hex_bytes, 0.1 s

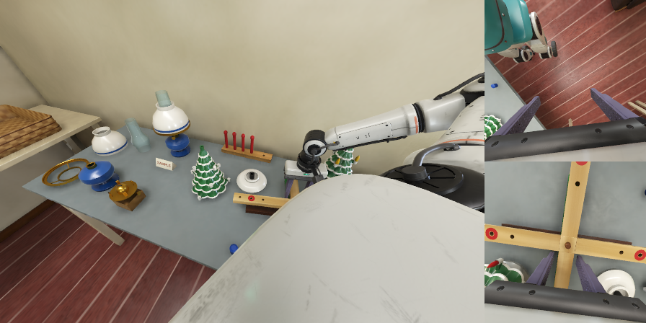R 210 536 375, 0 100 0, -99 0 14, 56. L -374 247 -138, 0 100 0, -70 0 -72, 128. Base. Head -46 43. Camera 607, 0 68 73, 100 0 0

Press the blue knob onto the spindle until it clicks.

80180075A8017F987090E800800800800800800000800800800800800
